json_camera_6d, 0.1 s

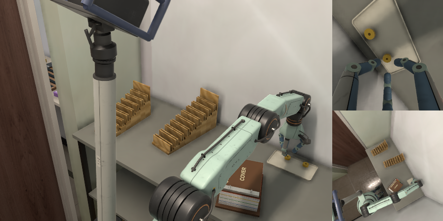R 521 168 1431, 5 81 58, -99 -4 15, 36, tips 0 -26 146, 22 13 147, -23 13 147. Base. Camera 949, 0 -85 -53
{"arm": {"position": [0.521, 0.168, 1.431], "rotation": [-0.149, 0.579, -0.801, -0.987, -0.043, 0.152], "gripper": 0.036, "thumb": [0.000, -0.026, 0.146], "index": [0.022, 0.013, 0.147], "middle": [-0.023, 0.013, 0.147]}, "base": [0.000, 0.000, 0.000]}

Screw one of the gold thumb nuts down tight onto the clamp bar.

{"arm": {"position": [0.525, 0.182, 1.436], "rotation": [-0.154, 0.575, -0.804, -0.987, -0.051, 0.152], "gripper": 0.036, "thumb": [0.000, -0.026, 0.147], "index": [0.022, 0.012, 0.146], "middle": [-0.023, 0.013, 0.147]}, "base": [0.000, 0.000, 0.000]}
